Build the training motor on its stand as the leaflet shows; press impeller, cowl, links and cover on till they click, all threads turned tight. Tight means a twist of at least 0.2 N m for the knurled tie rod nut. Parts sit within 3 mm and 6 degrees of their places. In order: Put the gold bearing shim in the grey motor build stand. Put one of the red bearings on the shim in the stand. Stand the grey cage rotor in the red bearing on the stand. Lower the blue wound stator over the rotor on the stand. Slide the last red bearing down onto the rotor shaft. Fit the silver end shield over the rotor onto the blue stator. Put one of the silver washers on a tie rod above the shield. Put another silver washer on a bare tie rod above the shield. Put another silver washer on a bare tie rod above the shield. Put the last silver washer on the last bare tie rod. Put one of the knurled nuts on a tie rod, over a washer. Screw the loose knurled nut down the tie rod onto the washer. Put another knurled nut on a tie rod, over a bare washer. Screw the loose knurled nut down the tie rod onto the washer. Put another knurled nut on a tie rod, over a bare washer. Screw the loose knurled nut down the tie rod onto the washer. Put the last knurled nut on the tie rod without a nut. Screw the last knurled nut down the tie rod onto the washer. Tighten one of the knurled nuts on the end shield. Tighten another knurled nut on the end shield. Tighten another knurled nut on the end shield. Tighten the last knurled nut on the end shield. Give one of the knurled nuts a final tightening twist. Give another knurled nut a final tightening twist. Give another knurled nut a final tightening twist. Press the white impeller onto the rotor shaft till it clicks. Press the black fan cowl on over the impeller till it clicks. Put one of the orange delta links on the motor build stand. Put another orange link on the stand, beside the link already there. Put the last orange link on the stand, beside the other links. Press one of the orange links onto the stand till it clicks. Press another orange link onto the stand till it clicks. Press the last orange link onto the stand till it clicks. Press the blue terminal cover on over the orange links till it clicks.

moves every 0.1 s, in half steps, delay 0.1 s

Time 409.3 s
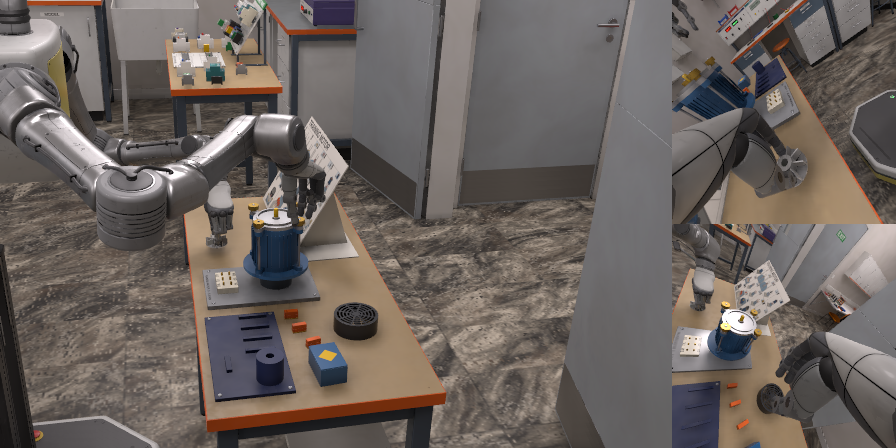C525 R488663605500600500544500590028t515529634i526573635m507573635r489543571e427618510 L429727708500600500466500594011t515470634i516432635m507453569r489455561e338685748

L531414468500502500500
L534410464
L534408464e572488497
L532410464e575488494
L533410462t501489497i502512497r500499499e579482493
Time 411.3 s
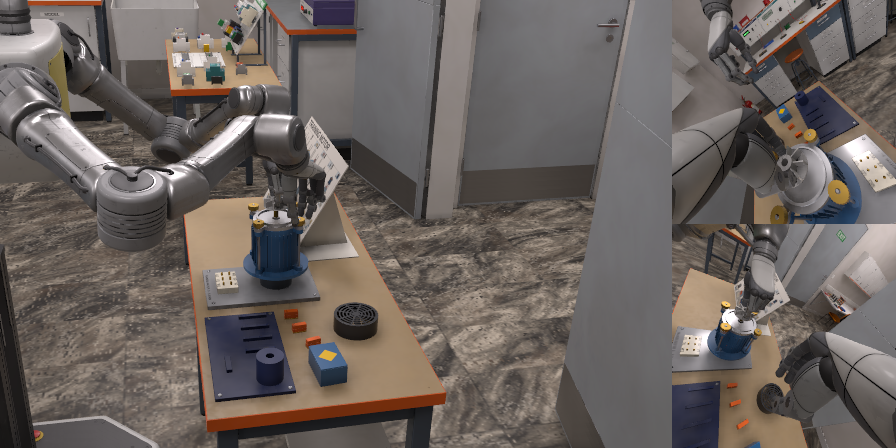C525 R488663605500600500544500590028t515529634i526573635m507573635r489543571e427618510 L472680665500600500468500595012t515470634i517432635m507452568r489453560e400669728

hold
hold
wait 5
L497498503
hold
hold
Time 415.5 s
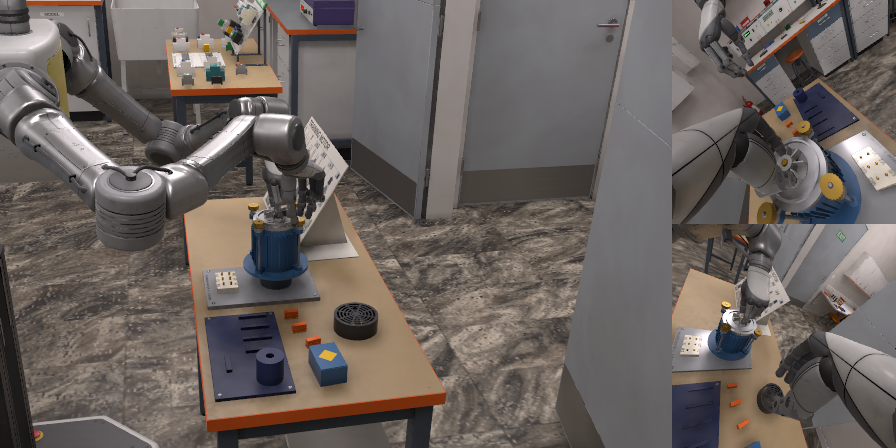C525 R487662605500600500544500590028t515529634i526573635m507573635r489543571e427618510 L472688665501600498468502595011t515470634i517433635m507452568r489453560e396672729

L498526502t501485497i502514496
L500500502500500500500t502484497
Lt502484497i502514496
Lt501485496
Lt502484495i502515495
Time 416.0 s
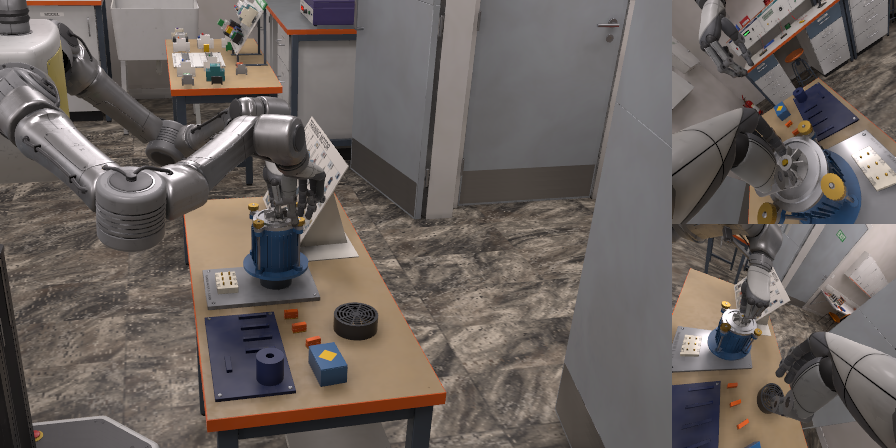C525 R488663605500600500544500590028t515529634i526573635m507573635r489543571e427618510 L472687665500600499468501595011t515469634i517433635m507452568r489453560e397671729

Lt502484496
Lt501484496
Lt501486497i502514496
Rt499495501i500508501m500502500r500500501 Lt501486496
Rt496475502i501530498m500519500r499501512 Lt501486496
Rt493454495i500549489m500544493r498518537 Lt501486496
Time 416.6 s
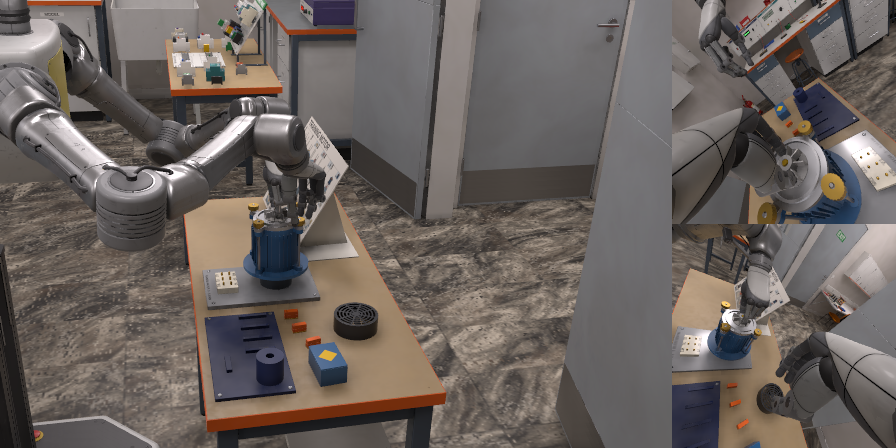C525 R488663605500600500544500590030t515528634i526575635m507573635r489543571e427618510 L472687665500600499468501595011t515469634i517433636m507452568r489453560e396672729

Rt493446484i499556478m500555484r497563547 Lt501486497
Rt495458479i498537481m499543481r498588526 Lt501486497
Rt498477484i499519487r502572500 Lt501486497
Rm500512490r503535489 Lt502485496
Rm500507495r502516491 Lt502485496
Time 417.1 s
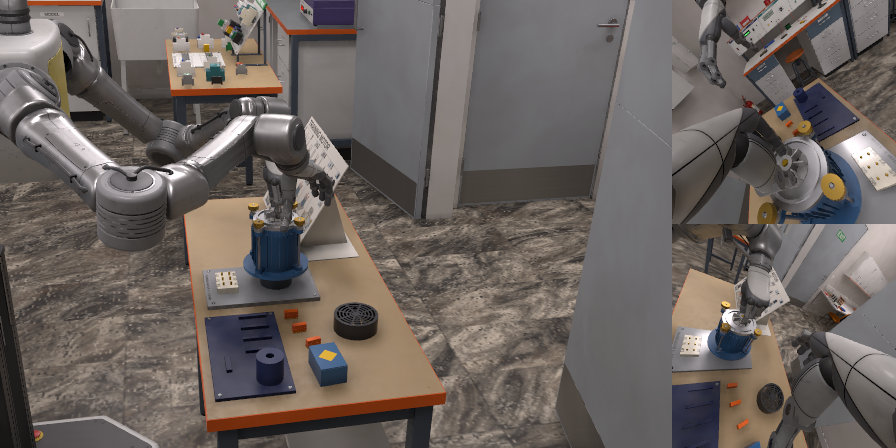C525 R488663605500600500544500590104t506464618i525640614m506636617r487627618e427618510 L472687665501600499468501595011t515469634i517433636m507452568r489453560e396672729

Rm500504497 L498498502t502485496
Lt502486496
Lt502486496
Lt502486496
Lt502486497
Lt501488497i501511496m500500501r500500501
Lt500497499i500501499m500499504r500502505
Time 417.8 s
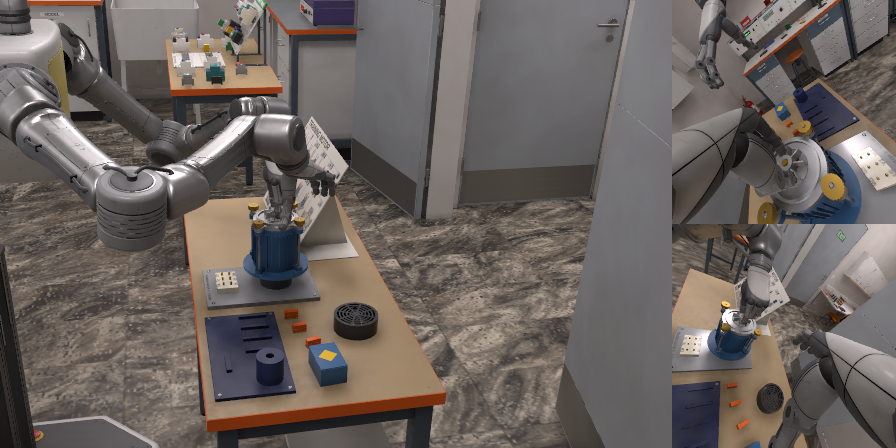C525 R488663605500600500544500590104t506461615i525642612m506643612r489643609e427618510 L472687665500600498468502595011t515469634i517433636m507452568r489453560e396672729

Lt499506500i500491500m499501509r500503508
Lt499509500i500488500m499501510r500500507
Lt498510500i499487500r500501506
Lt499508500i499494500m500500503r500501504
Li499499500
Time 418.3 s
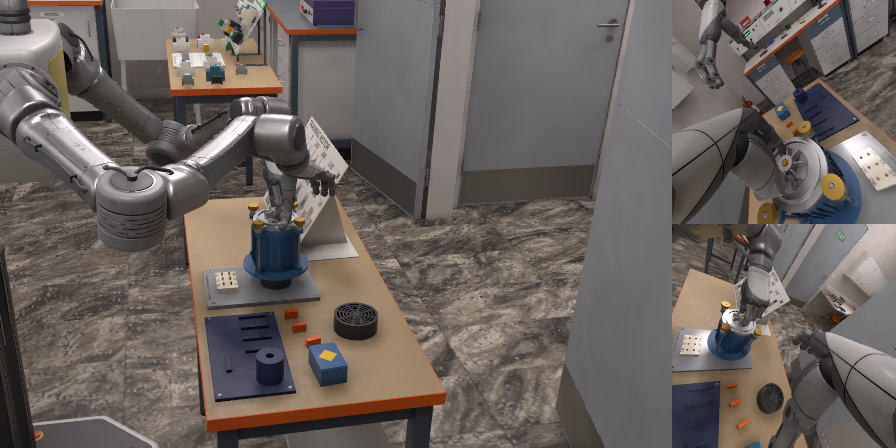C525 R488663605500600500544500590104t506461615i525642612m506643612r489643609e427618510 L472687665500600498468502595024t514477634i517421635m506453579r489455569e396672729

Ri500499500r500499501 Lt500499500i500501500m500500501
R505512505t500502502i500496504m500496504r500496504 L495486503
R516532512t501506504i500493507m500493507r500492507 L495464503
R531556519t501508507i500490509m500490509r500490509 L495452515500498502500
R542574525500502498500t501511509i500489509m500489509r500489509 L493452533500492502500
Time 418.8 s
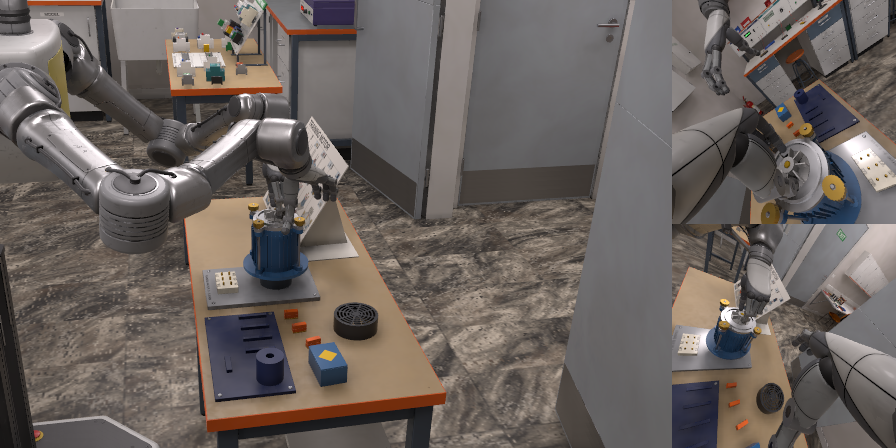C525 R490666606500600500544500590104t506463616i525638616m506639616r489639613e428620511 L472684665501600498468502595026t514479634i516420635m507453580r489457571e397670729

R547586529t501511508i500489509m500489509r500489509 L488460557500486500500
R549588529502502498500t501511505i500489508m500489508r500489508 L482470576500482500500
R549590529t501509504i500495504m500495504r500495504 L481474590500478500500
R549590529501502496500i500495503m500495503r500496503 L481474598500474500500e464500545
R549590529m500497502 L480474600502474502500e464498543
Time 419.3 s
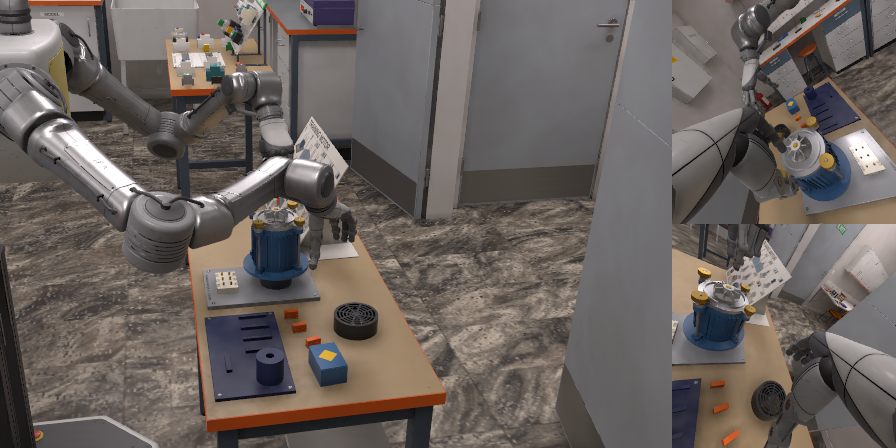C525 R503689612499600502545499589104t507480628i525622629m506623629r489623626e434635524 L469674681501600498455502589026t514478634i516420635m507453580r489457571e393668739

R549590529501502496500t498495498i500495502m500497501 L478474600502474502500e464494545
R547586527t498509503i499489504m500493502 L480474600502474500500e463492547
R542584523t500499499i500501500m500500501 L480474600502474500500e464490545
R527572516t500498498i500504499 L479476598500474502500e466488542
R513558507t500497498 L480476594500476502500e469486538
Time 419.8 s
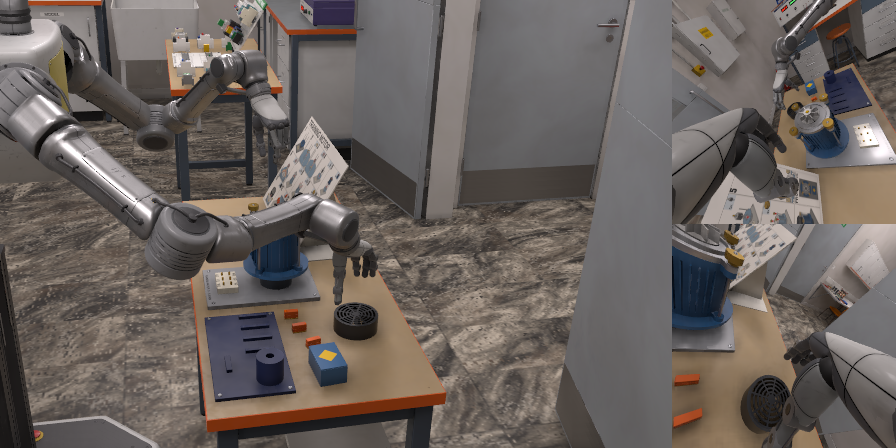C525 R516713620500600502546498589104t508485630i525614633m506617632r489621628e439647541 L464667708501600499435501576026t514478634i516420635m507453580r489457571e382667752

R502536500t500501500 L483478578502480500500
L488482557502484500500
R498500500 L491490533502490500500
hold
hold
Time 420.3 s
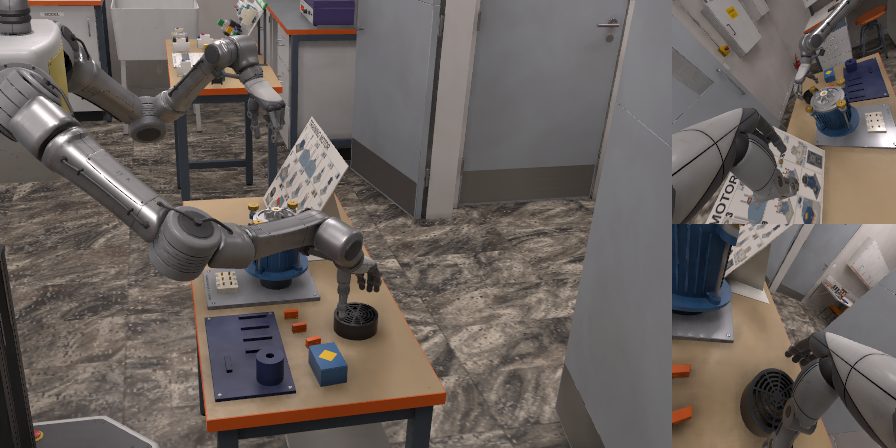C525 R518722621501600502546498589104t508483629i525619631m506620632r489621628e439650545 L460663727500600499423501563026t514478634i516420635m507453580r489457571e374665760

hold
hold
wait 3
L498498500
L498498498
R498498498 L499498496
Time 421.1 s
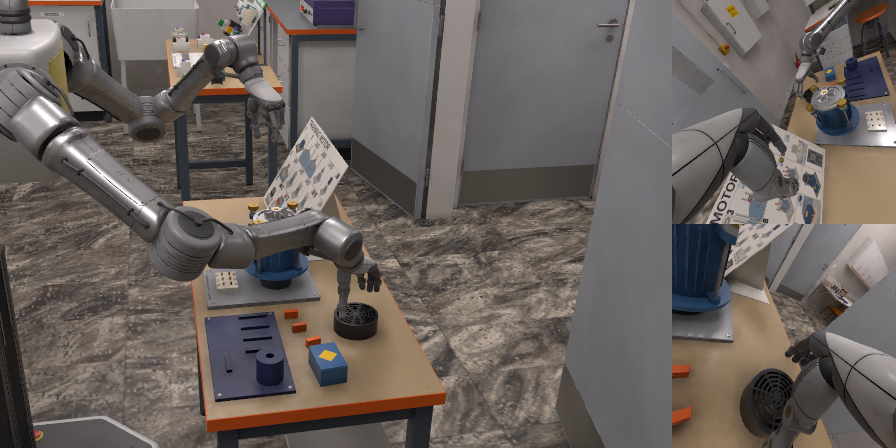C525 R518722621501600502546498589104t508483629i525619631m506620632r489621628e439650546 L460663727500600499423500563026t514478634i516420635m507453580r489457571e375665760

hold
hold
R496500499
R496518499502502500500
R498538498
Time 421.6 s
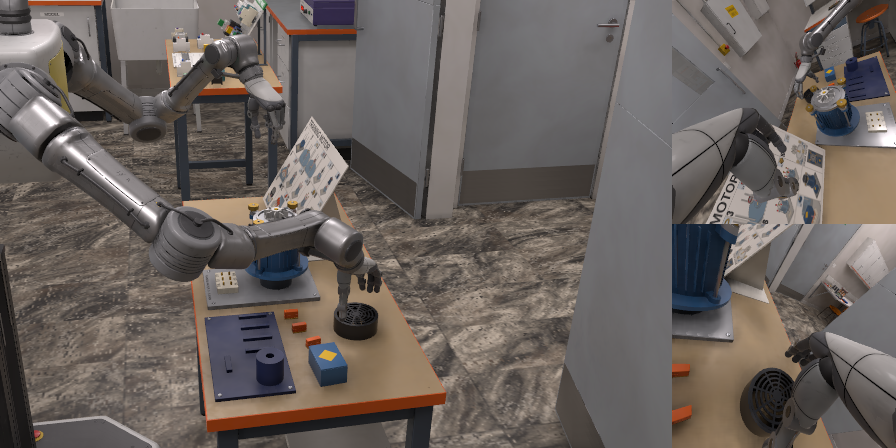C525 R518723620501600502546497589104t508483629i525619631m506620632r489621628e439650545 L461663726500600500423500563026t514478634i516420635m507453580r489457571e375665760

R498544498
R498538500500500498500
R496522499
hold
R498498500
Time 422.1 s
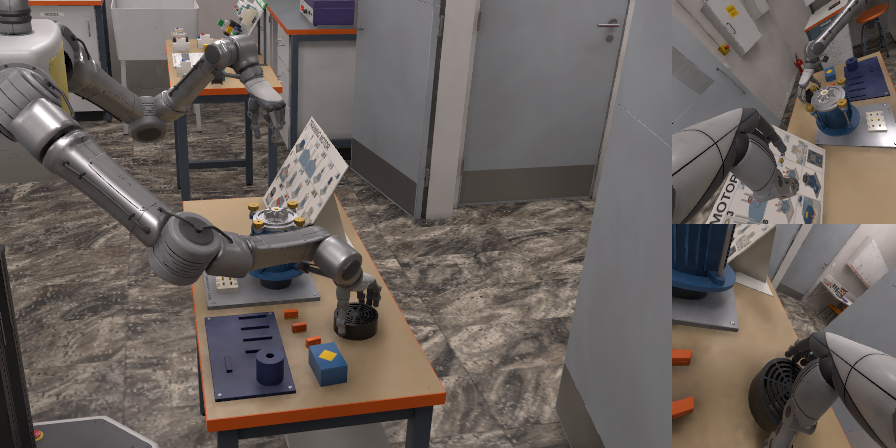C525 R518732620501600503547497588104t508483629i525619631m506620632r489621628e438655549 L461663726500600499423500563026t514478634i516420635m507453580r489457571e375665760

R498498500t500500501i500497501m500497501r500497501
Rt500504503i500494504m500494503r500493503
Rt501508504i500491504m500491503r500491504
Rt501510504i500490503m500490502r500490502
Rt502511502i500489501m500489501r500489501
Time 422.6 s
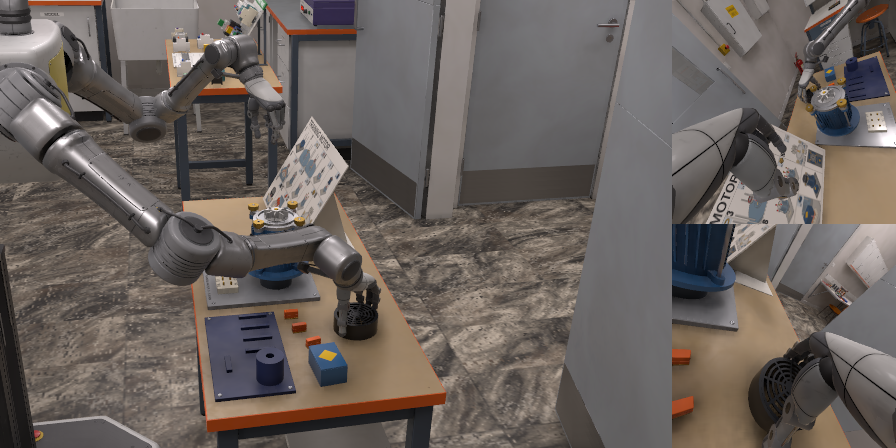C525 R518732620501600503547497588104t509488632i525612635m506612635r489613631e438655549 L461663726500600499423500563026t514478634i516420635m507453580r489457571e375665760

Rt501509501i500491500m500490500r500489500
Rt500498499m501500500r500495500
Rt499500500i500499501m501500500r500498500
Rt499508502i500498501m500499500
Rt500514503i499495501m499496500
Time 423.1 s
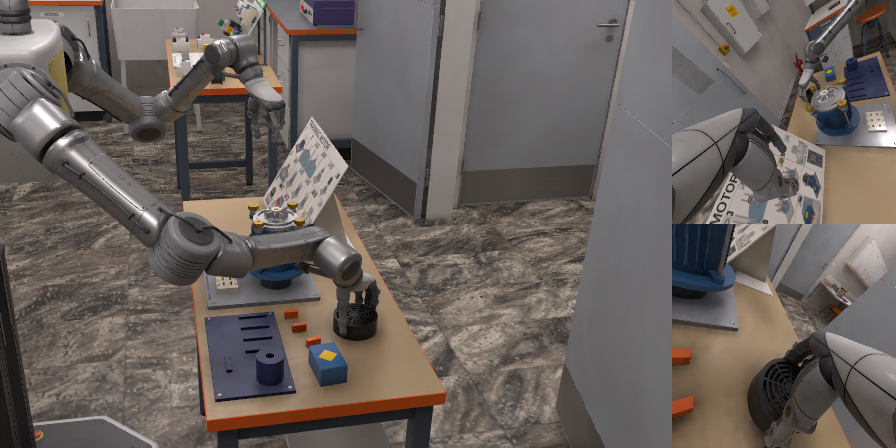C525 R518732620501600503547497588097t509492633i525603636m507606635r489602631e438655549 L461663726500600499423500563026t514478634i516420635m507453580r489457571e375665760

Rt500513502
Rt500515503i499490500m500491500r500498500
Rt500515503
Rt500515503
Rt500515503m500493500
R498496500t500516503
R498484500t500516503
R496468501t500516503
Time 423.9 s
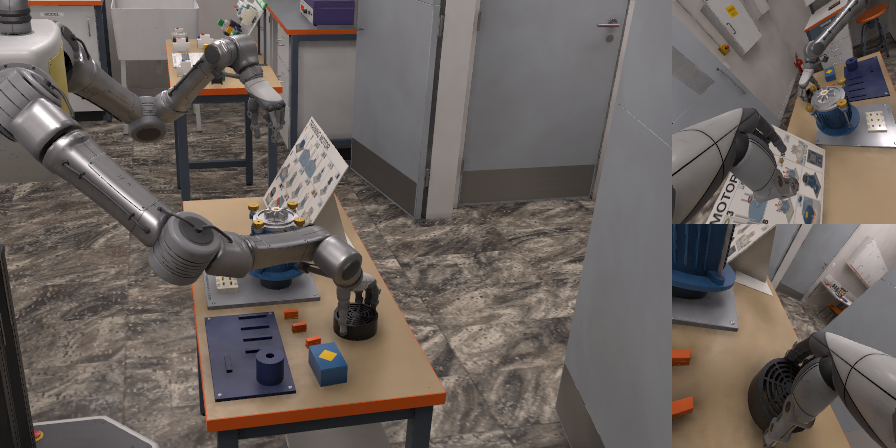C525 R518732620501600503547497588095t509492634i525602635m506605635r489603631e438655549 L460663726500600499423500563026t514478634i516420635m507453580r489457571e375665760

R489448506500496500500t500516503
R481432514500492500500t500516503
R470418524500488500500t500516503
R462410533500482500500t500516503e516460483
R457406538500480500500t500516503e519456488
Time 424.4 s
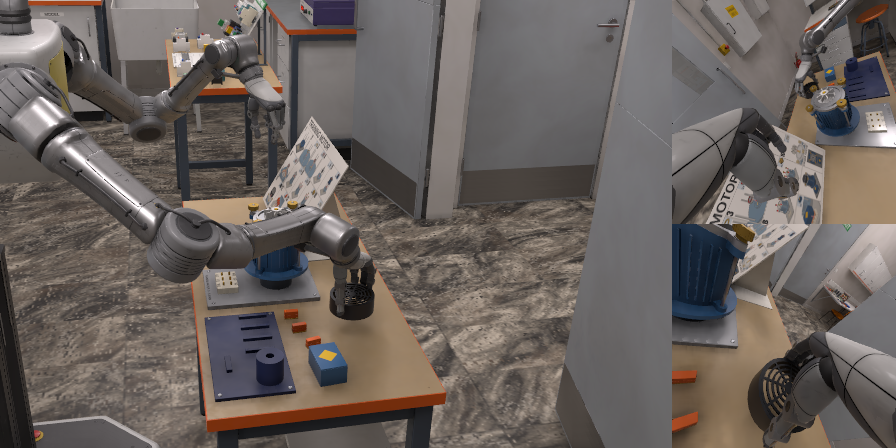C525 R515718623502600503542497591095t509492634i525602635m506605635r489603631e439650543 L461663726500600499423500563026t514478634i516420635m507453580r489457571e375665760

R457406540500480502500t500516503e520458494
R457406540502480502500t500516503e521460498
R457406538502480502500t500516503
R455406539500480502500t500516503
R452408543500480502500t500516503
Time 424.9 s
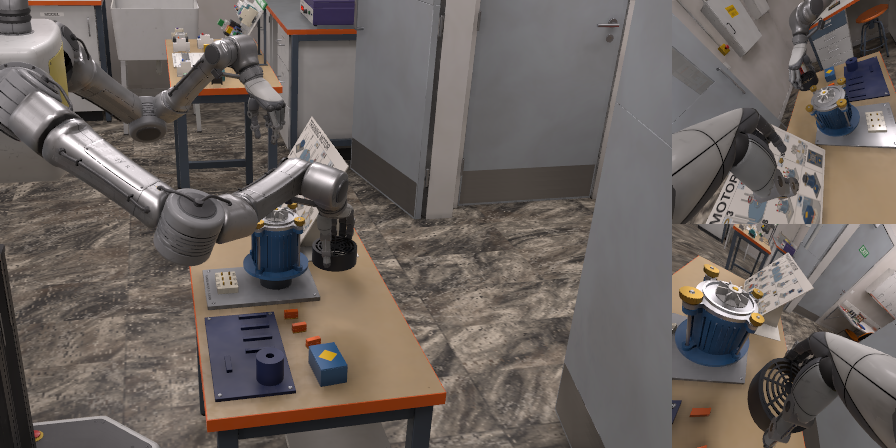C525 R504693634501600503525497597095t509492634i525602635m506605635r489603631e443638540 L461663726500600499423500563026t514478634i516420635m507453580r489457571e375665760

R446416550500480500500t500516503
R439428556500478500500t500516503
R429446564500478502500t500516503i499491501
R424464567502480502500t500516503
R424480569502480502500t500516503
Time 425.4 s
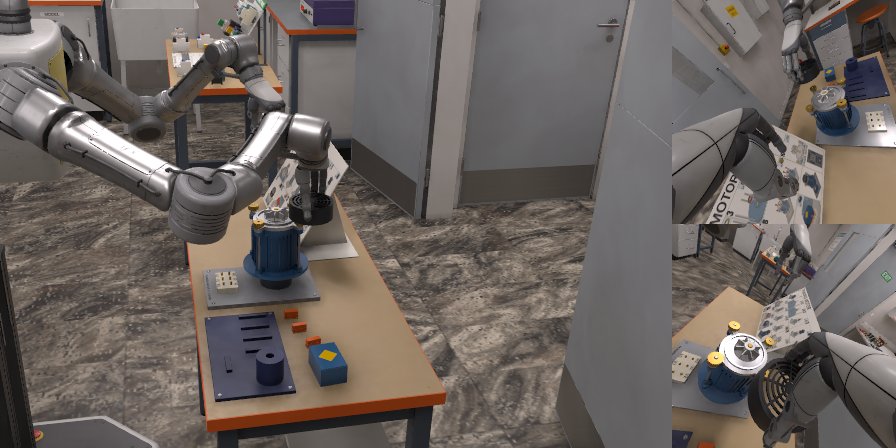C525 R489673648501600503506497600095t509492634i525602635m506605635r489603631e448631544 L460663726500600500423500563026t514478634i516420635m507453580r489457571e375665760

R426492568500480500500t500516503
R434502557500484500500t500516503
R448512542500488500500t500516503
R468524524t499516503
R485534511502498502500t499516503
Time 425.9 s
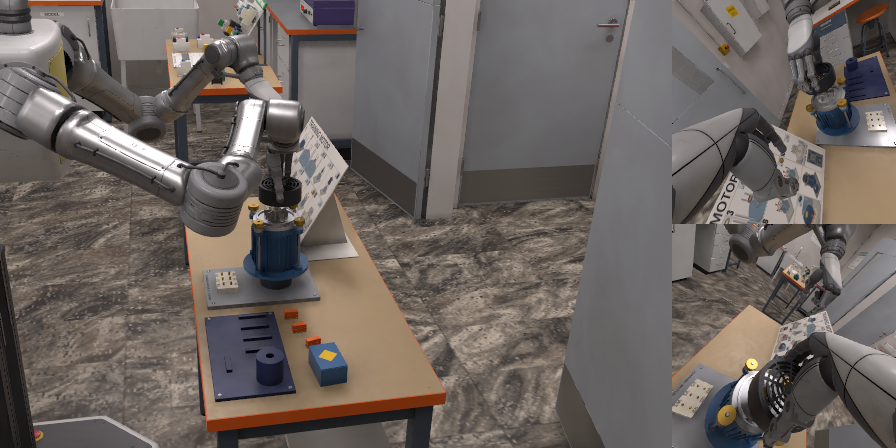C525 R471672664500600502490498599096t509492634i525602635m506605635r489603631e451633554 L460663727500600499423500563026t514478634i516420635m507453580r489457571e375665760

R496524501t499516503m501493500
Rt499516503
Rt499516503
Rt500516503
R496498499t500516503
Rt500516503m500493500
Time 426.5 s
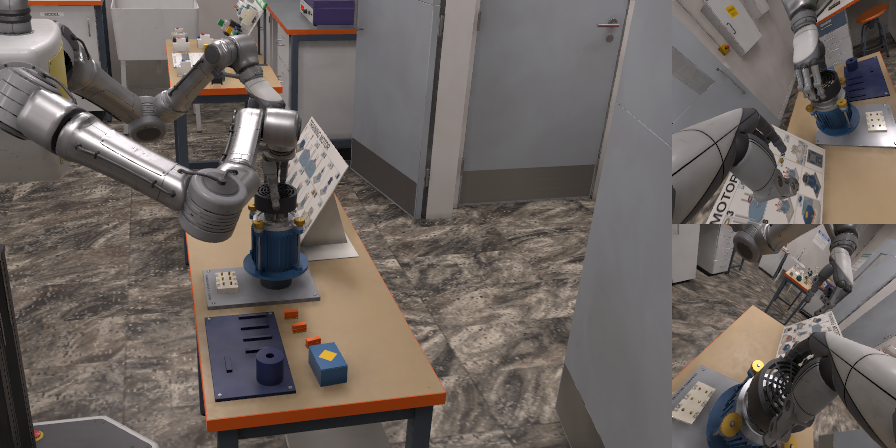C525 R469677666499600503489497599096t509492634i525602635m507605635r489603631e450636556 L460663727500600499423500563026t514478634i516420635m507453580r489457571e375665760

Rt500516503
Rt500516503
Rt500516503
Rt500516503
R498498498500498498500t500516503
R501500496498498498500t500516503
R501502494498500498500t500516503
R499506494t500516503
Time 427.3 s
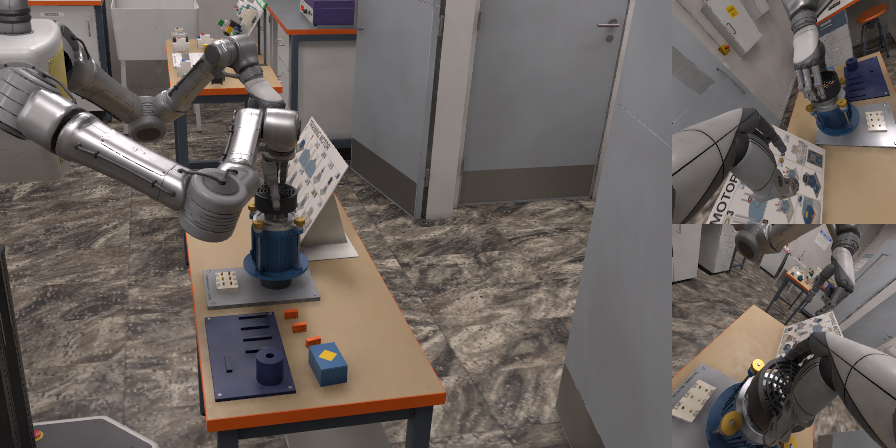C525 R470678665500600502489498599096t509492634i525603635m507605635r489603631e450636556 L460663727500600499423500563026t514478634i516420635m507453580r489457571e375665760

R497508495500500498500t500516503
R498508498t500516503
R498508498t500516503
R498508498t500516503
R498508498t500515503
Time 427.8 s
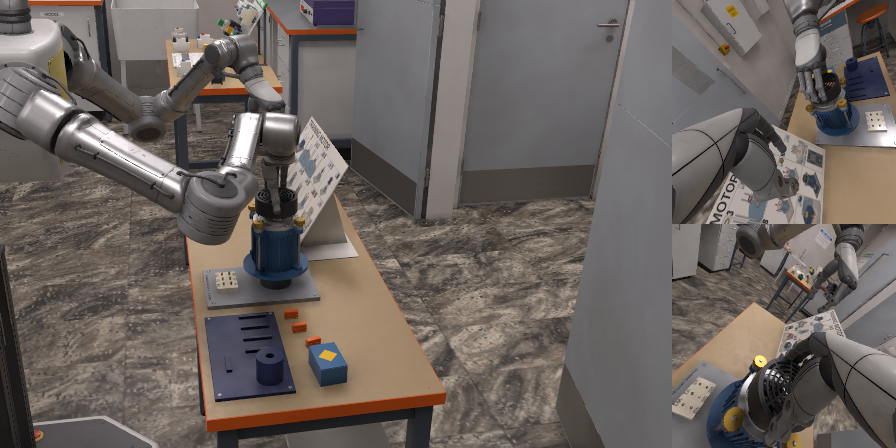C525 R470680665501600502489498599096t509492634i525603635m507605635r489603631e449638555 L460663727500600499423500563026t514478634i516420635m507453580r489457571e375665760

R496510499t500515503
R496510499t500516503
R498508498t500516503
R498506498t500516503
R498508498t500515503
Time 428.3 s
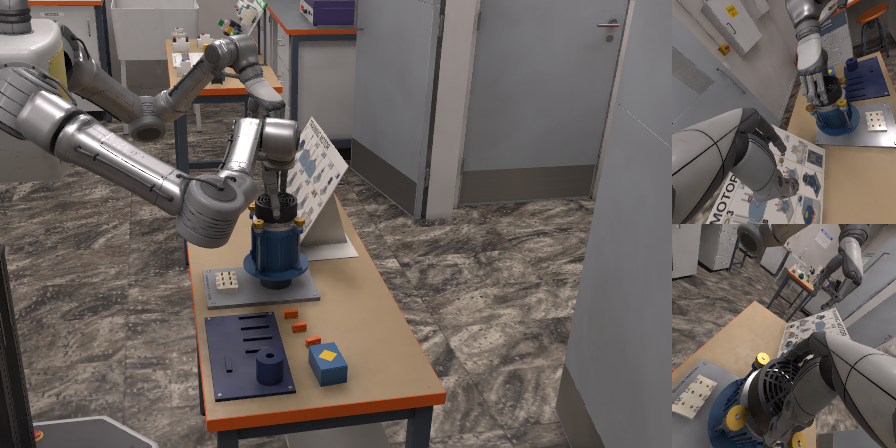C525 R470683665501600502489498599096t509492634i525603635m507605635r489603631e449639555 L460663727500600499423500563026t514478634i516420635m507453580r489457571e375665760

R498508498t500515503
R498508498t500515503
R498508498t500516503
Rt500516503
R498498498t500516503
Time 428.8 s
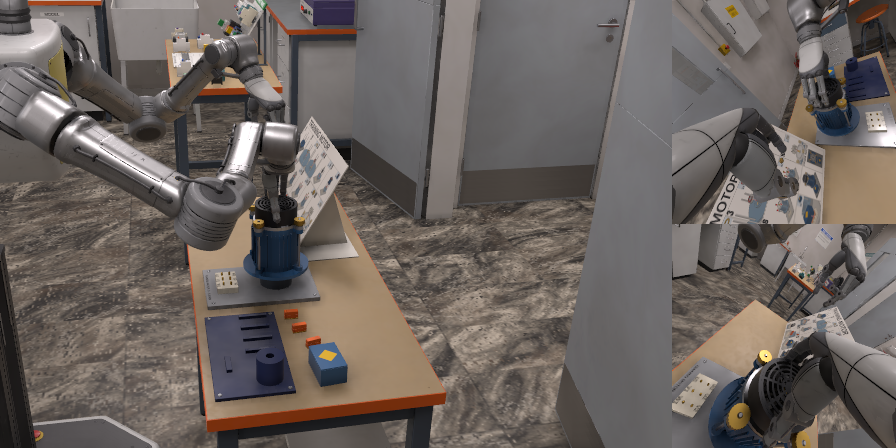C525 R470685665501600502489498599096t509492634i525603635m507605635r489603631e448640555 L460663727500600499423500563026t514478634i516420635m507453580r489457571e375665760

Rt500515503
Rt500515503
Rt500515503
Rt500516503
Rt500516503
Rt500519503i498489501m500492500
Rt500530503i498483501m500488500r501496501
Rt501540502i498477501m500485500r501494501
R498502500t501539502
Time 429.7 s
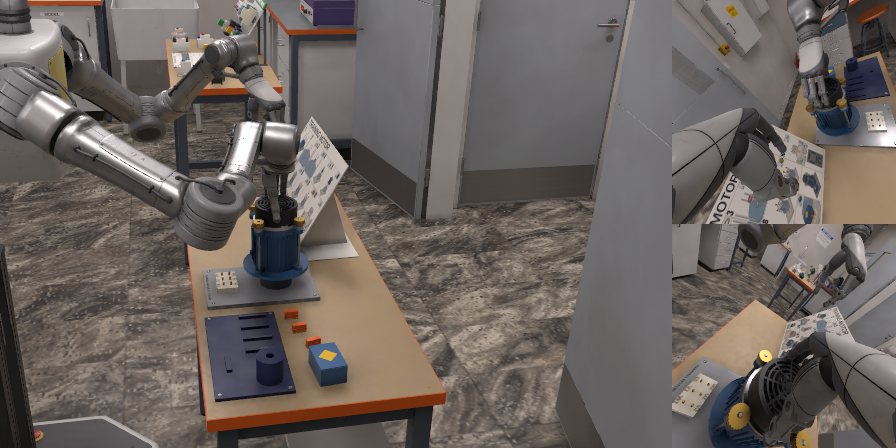C525 R470685665501600502489498599094t509494634i525603635m507606635r489603631e448640555 L460663727500600499423500563026t514478634i516420635m507453580r489457571e375665760

R498506500t501538502r500495500
R498508500t500537502i498476500
R498512500t500537502
R498516498498500500500t500537502r501494501
R498520498t500538502i498477500
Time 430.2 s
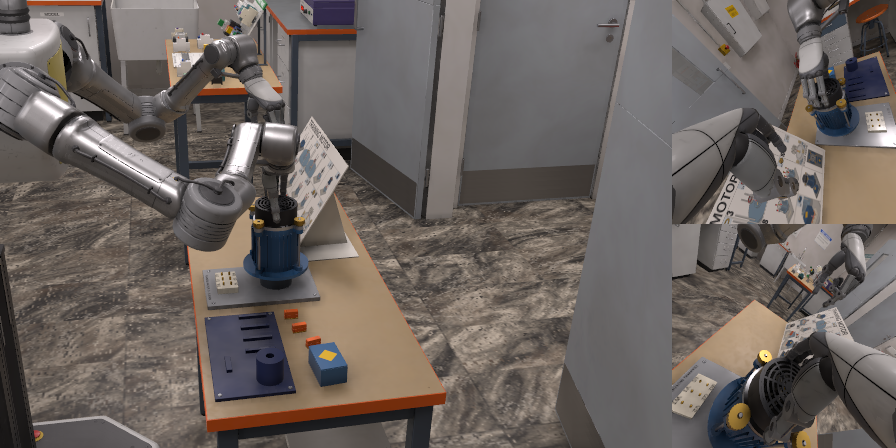C525 R470685665502600503489497599093t509494634i525602635m507605635r489602631e448641555 L460663726500600499423500563026t514478634i516420635m507453580r489457571e375665760

R498524498t500538502
R498526498t501539502m499485500r500495500
R500500500500500500500t501539502
R500500498498500502500t501539502
Rt501539501
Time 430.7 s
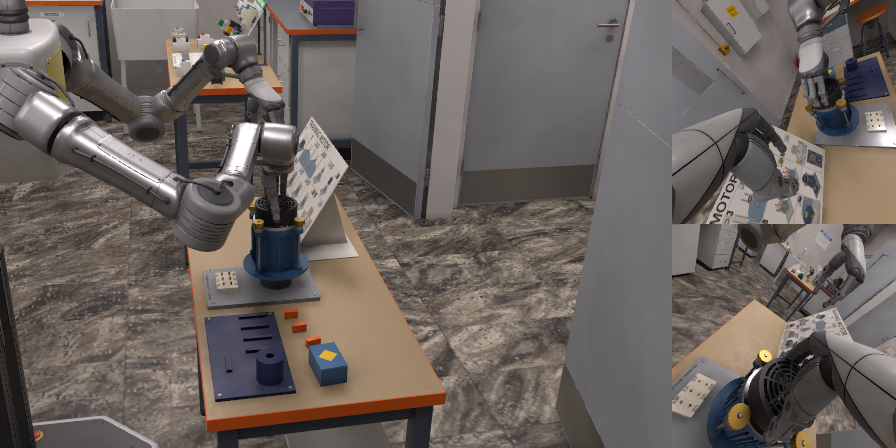C525 R470685665502600503489497599093t509494634i525602635m507605635r489602631e448641555 L460663726500600499423500563026t514478634i516420635m507453580r489457571e375665759

Rt501539501
Rt501539501r500494500
Rt501538501
Rt501538501
R498502498t502550499i498470499m500482499r500492501
Rt502553498i498469499m500481499
R498504498t502554498i498468499
R498508498t502554498
R498512498t502554498
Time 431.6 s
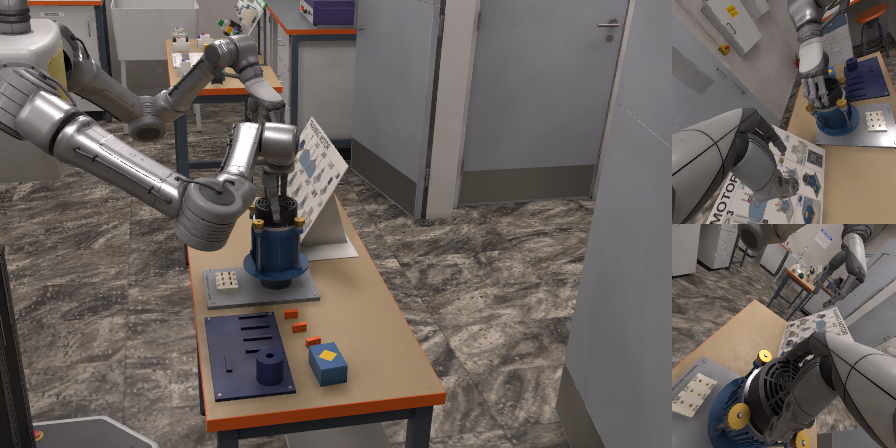C525 R470685665502600503489497599092t510495634i526602635m507605635r488602631e448641555 L460663727500600499423500563026t514478634i516420635m507453580r489457571e375665760

R498516500498500502500t502554498m499480499
R498520500t502554498
R498522498t502554498
R498526498t502554498m500481499r500493500
R498530498t502554498
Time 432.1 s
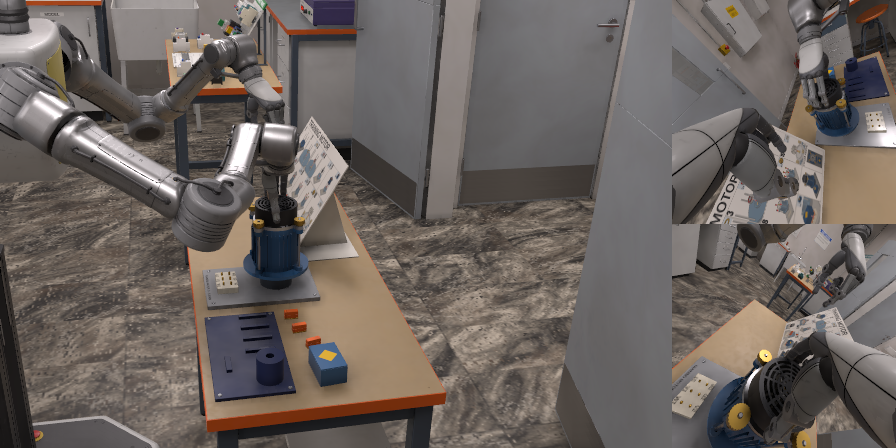C525 R470685665502600503489497599092t509495634i526602635m506605635r488602631e448641556 L460663726500600500423501563026t514478634i516420635m507453580r489457571e375665759

R498534498t502554498
R498538498t502554498r500492501
R498540498t502554497
R498542498t502554497
R498544498t502554497
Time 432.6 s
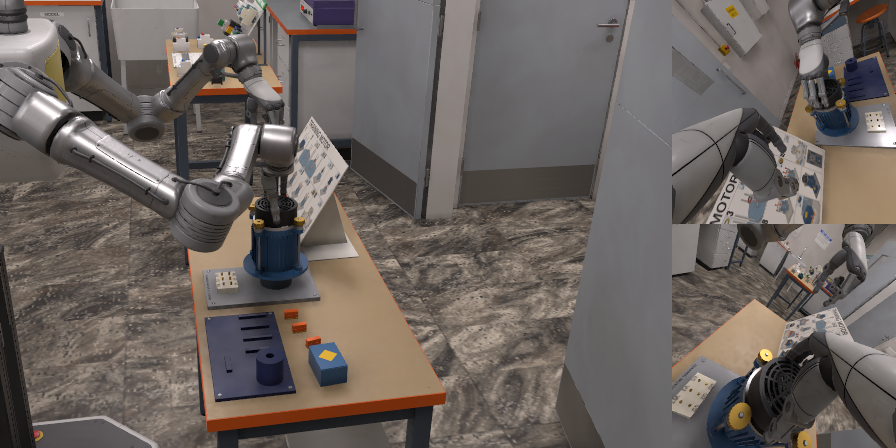C525 R470686665503600504489497599092t509495634i526601635m507605635r488601631e448642556 L460663726500600500423501563026t514478634i516420635m507453580r489457571e375665759

Rt502554498r501493500
R500500498498500502500t503555498
Rt503555498r501493500
Rt502554498i497469498
R500502500500500500500t503554498
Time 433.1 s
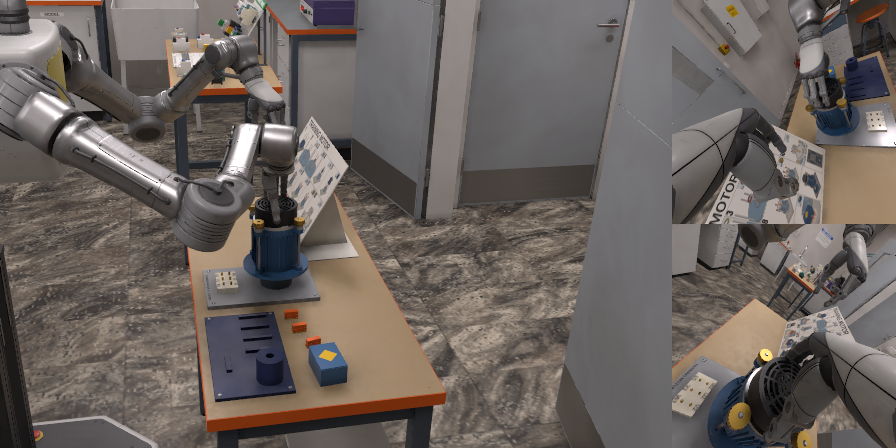C525 R470686665502600503489497599092t509495634i527601636m507604635r488601631e448641555 L461663727500600499423500563026t514478634i516420635m507453580r489457571e375665759

R500502500t502554498
Rt502554498 L498500500
R498498500500500500500t502554498
Rt502554498
Rt502554498
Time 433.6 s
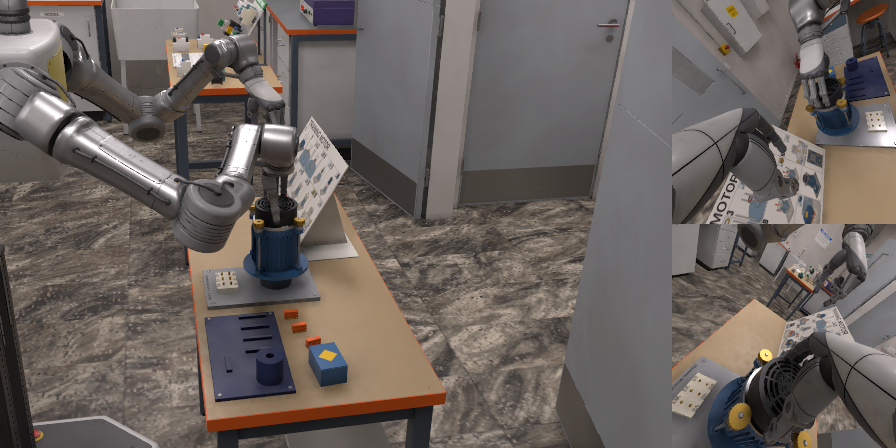C525 R470686665502600503489497599092t509495634i527601635m507605635r488601631e448641555 L460663727500600499423500563026t514478634i516420635m507453580r489457571e375665760

Rt502554498
R496498499t502554498
Rt502554498
Rt502554498
Rt502554498
Rt501538502i497478500m500487500r501495500
Rt500511502i499494501m500496500r500498500
Rt500500499i500501500m500501500r500501500
Rt500500499
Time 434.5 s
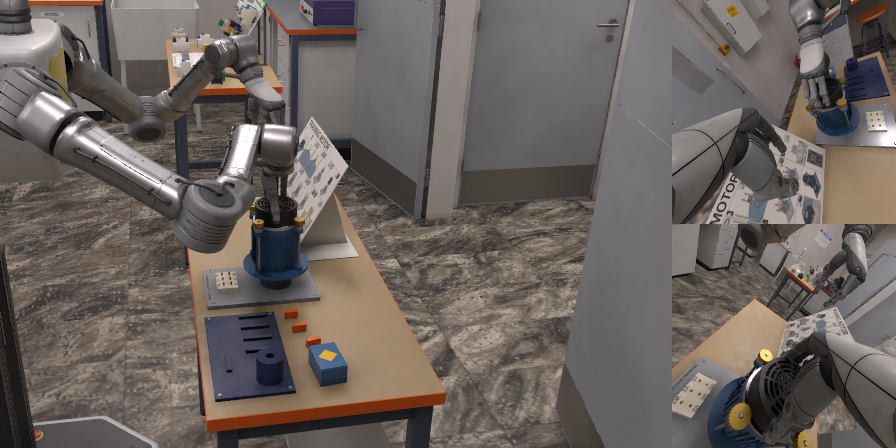C525 R470686665502600503489497599093t509494634i527601636m507605635r488602631e448641555 L461663727500600499423500563026t514478634i516420635m507453580r489457571e375665760

R498498498i500501500m500501500r500501500
Rt500500499m500501500r500501500
Rt500497498i500503500m500503500r500504500
Rt499490495i499507500m500509499r500509500
Rt499489496i499512498m500510498r501512499
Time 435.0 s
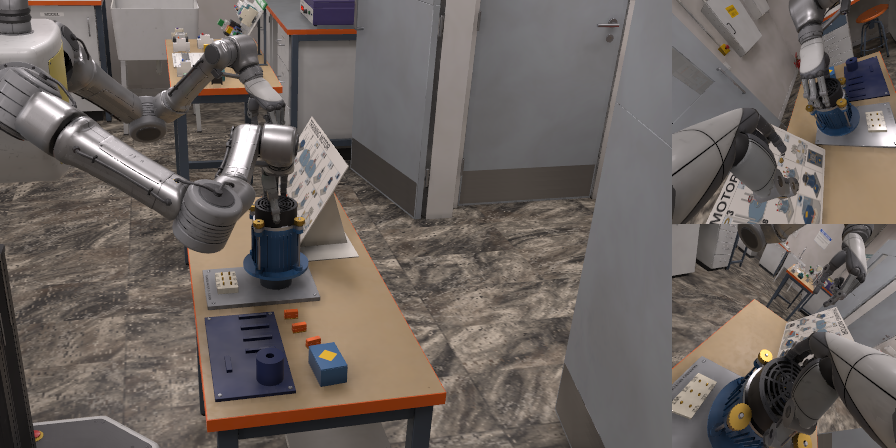C525 R470686665502600503489497599098t509492632i527604635m507608635r488604631e447641555 L460663727500600499423500563026t514478634i516420635m507453580r489457571e375665760

Ri499510497r501511497
R498494500t500498499i499506497
R498476498498500502500t500501500
R499458496t500502501
R500446492500506502500t500502502
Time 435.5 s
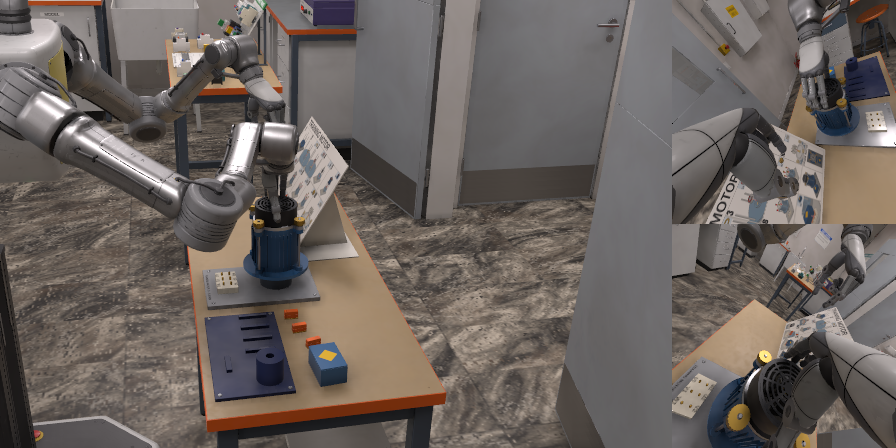C525 R470684665502600502489498599104t508482628i525617632m507617633r489618629e448640555 L461663727500600499423500563026t514478634i516420635m507453580r489457571e375665760

R501448486502514500500t500502502
R504468480502522500500t500502502
R507488477502524500500
R505500478502522500500
R503500484502516500500
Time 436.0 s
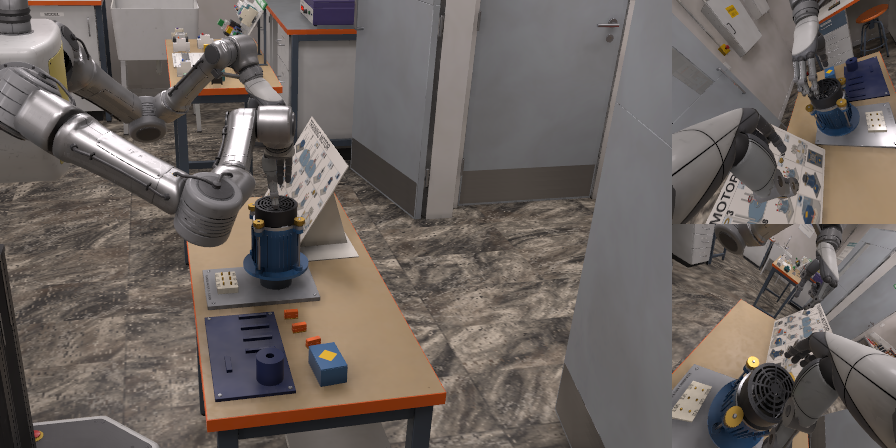C525 R471674661501600503503497600104t508484630i525618632m507617633r489619628e448637551 L460663727500600499423501563026t514478634i516420635m507453580r489457571e375665760

R500498492500508500500
hold
hold
R498500498
R498500498i499499501m499498500
